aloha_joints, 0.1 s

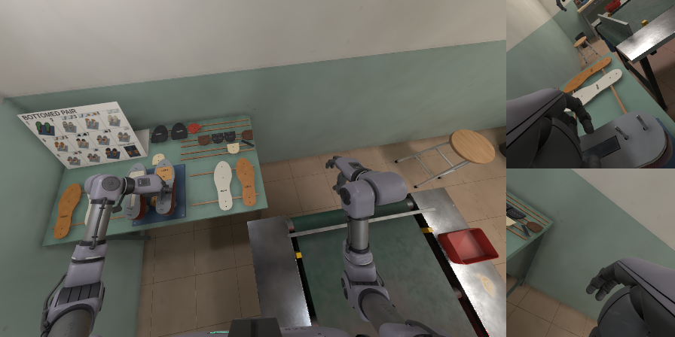R joints 1 16 134 13 -97 11, 430 -310 1057, 0 0 -100, 100 0 0, 71, tips 15 4 125, 24 89 125, 5 89 125, -11 40 66, -27 38 59. L joints 4 40 97 75 -84 -68, 428 389 923, 3 0 -100, -29 96 -1, 15, tips 16 -25 109, 23 -67 110, 5 -44 74, -11 -40 65, -27 -37 59. Torso joints 563. Base. Camera 218 -2 1652, 39 -2 -92, -4 -100 0
[0.069, 0.706, 1.690, 1.311, -1.461, -1.194, 0.16, 0.016, -0.025, 0.109, 0.023, -0.067, 0.110, 0.005, -0.044, 0.074, -0.011, -0.040, 0.065, -0.027, -0.037, 0.059, 0.018, 0.276, 2.340, 0.226, -1.690, 0.195, 0.73, 0.015, 0.004, 0.125, 0.024, 0.089, 0.125, 0.005, 0.089, 0.125, -0.011, 0.040, 0.066, -0.027, 0.038, 0.059, 0.563, 0.000, 0.000, 0.000]

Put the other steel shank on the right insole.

[0.065, 0.759, 1.753, 1.357, -1.465, -1.132, 0.16, 0.016, -0.025, 0.109, 0.023, -0.067, 0.110, 0.005, -0.044, 0.073, -0.011, -0.040, 0.065, -0.027, -0.038, 0.060, 0.018, 0.276, 2.340, 0.226, -1.690, 0.195, 0.73, 0.015, 0.003, 0.125, 0.025, 0.089, 0.125, 0.005, 0.090, 0.125, -0.011, 0.040, 0.066, -0.027, 0.038, 0.059, 0.563, 0.000, 0.000, 0.000]
